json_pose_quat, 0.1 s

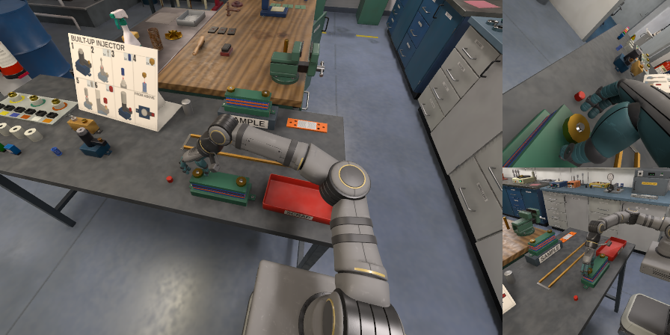R 376 442 92, 0 0 -100, -4 100 0, 50, tips 13 8 105, 18 70 105, 3 70 105. Base. Head 13 52. Camera 13 176 647, 60 14 -79, 23 -97 0
{"arm": {"position": [0.376, 0.442, 0.092], "rotation": [0.000, 0.019, -1.000, -0.002], "gripper": 0.050, "thumb": [0.013, 0.008, 0.105], "index": [0.018, 0.070, 0.105], "middle": [0.003, 0.070, 0.105]}, "base": [0.000, 0.000, 0.000], "head": [0.230, 0.910]}

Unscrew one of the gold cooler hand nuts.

{"arm": {"position": [0.392, 0.463, 0.092], "rotation": [0.000, 0.006, -1.000, -0.002], "thumb": [0.013, 0.007, 0.104]}, "head": [0.233, 0.911]}
